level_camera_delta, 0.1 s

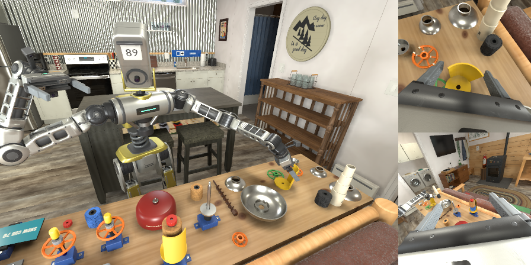R -396 153 559, 87 21 -44, -44 -5 -90, 110. L 494 585 747, 64 76 -12, -25 6 -97, 94. Base. Camera 685, 1 45 89, 100 -2 0

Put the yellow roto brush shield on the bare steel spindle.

R500500500 L500500500500500500460 B500500500
